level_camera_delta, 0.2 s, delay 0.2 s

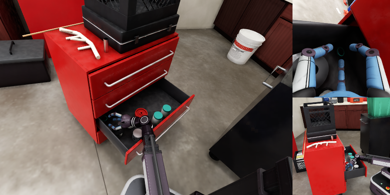R -91 928 606, -88 40 24, 14 -27 95, 50, tips 0 -33 147, 28 16 147, -29 17 147. Camera 1371, 11 73 67, 99 -15 0

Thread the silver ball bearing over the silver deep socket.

R487532522483526488508t500495500i504503500m496503500
